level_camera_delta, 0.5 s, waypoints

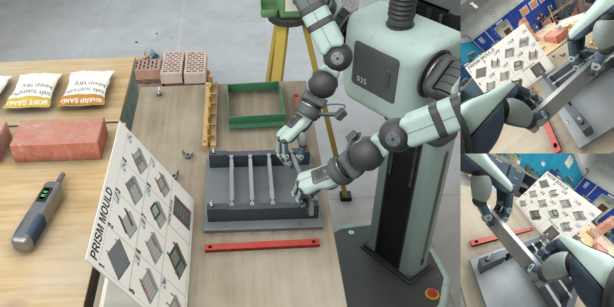R 110 938 1126, 7 96 -27, -93 -4 -38, 4, tips 15 32 104, 17 50 105, 3 47 106, -10 44 102. L 129 938 1007, -9 96 27, 99 7 8, 4, tips 15 -31 105, 21 -48 105, 3 -47 105, -11 -44 102. Base. Camera 1065, -3 63 78, 100 5 0

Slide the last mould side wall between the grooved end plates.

R500499503501500500496t496524488i500486494m501491495r500497498 L501499498500499500496t498474488i495519491m500506497r502508496 B458522375
